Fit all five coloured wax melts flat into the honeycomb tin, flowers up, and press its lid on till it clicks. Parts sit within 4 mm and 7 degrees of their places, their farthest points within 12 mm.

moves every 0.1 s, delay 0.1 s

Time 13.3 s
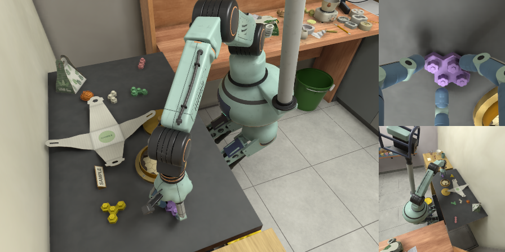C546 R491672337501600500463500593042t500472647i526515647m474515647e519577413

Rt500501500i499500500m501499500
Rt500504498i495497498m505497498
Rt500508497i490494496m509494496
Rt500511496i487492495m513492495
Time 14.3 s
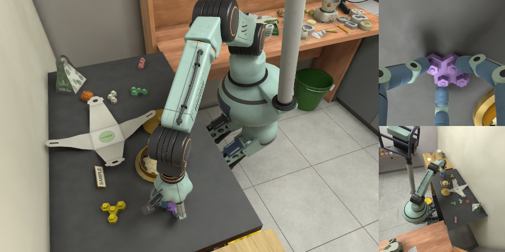C546 R491672337501600500463500593037t500475646i523513646m476514646e519577413

R498482505500498500500
R496476511500496500500
R491474521500492500500
R487477532500488500500
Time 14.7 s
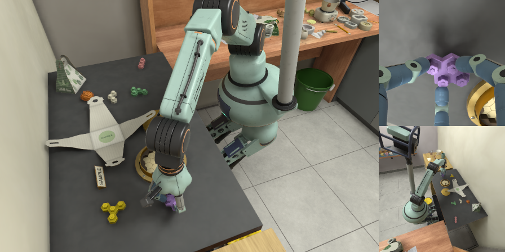C546 R490663340500600500458501591037t500475646i523513646m476514646e519570419

R484485539500486501500
R482494543500484501500
R483500543501484500500
R484503540501485500500
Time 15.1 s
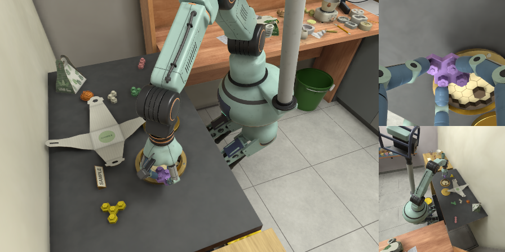C546 R482658358499600499439501579037t500475646i523513646m476514646e517559431

R486507534501487500500
R489510526501490500500
R494511515
R498510506500498500500
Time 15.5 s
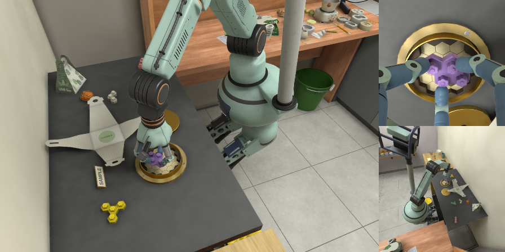C546 R477661371499600500426500568037t500475646i523513646m476514646e515556437

R499506501m513494495
hold
R500500500
hold
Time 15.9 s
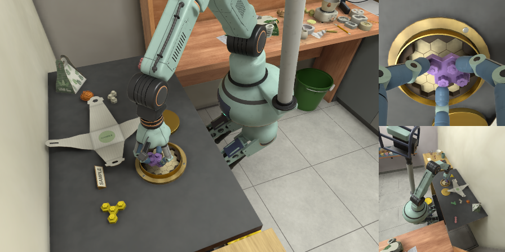C546 R477664372499600499426500567037t500475646i524513646m477514646e515557437

R500500500
R500502500
R500504500501501501500
R500505499t500508497i487494495
R500505499
